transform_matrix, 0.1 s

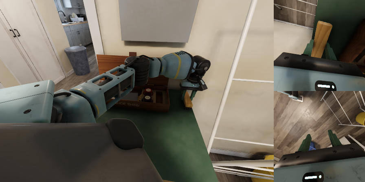R 403 -279 150, 1 0 -100, 93 37 1, 58. L 670 362 36, 0 0 -100, -80 60 0, 38. Base. Head 61 36. Camera 180 77 446, 38 71 -59, 88 -48 0
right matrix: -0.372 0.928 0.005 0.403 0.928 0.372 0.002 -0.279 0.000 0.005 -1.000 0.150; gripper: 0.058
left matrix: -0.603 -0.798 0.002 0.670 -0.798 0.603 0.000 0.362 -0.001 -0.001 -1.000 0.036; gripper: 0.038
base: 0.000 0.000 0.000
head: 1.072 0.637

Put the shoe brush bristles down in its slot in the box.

left matrix: -0.604 -0.797 0.002 0.670 -0.797 0.604 0.000 0.361 -0.001 -0.002 -1.000 0.036; gripper: 0.000
head: 1.070 0.637
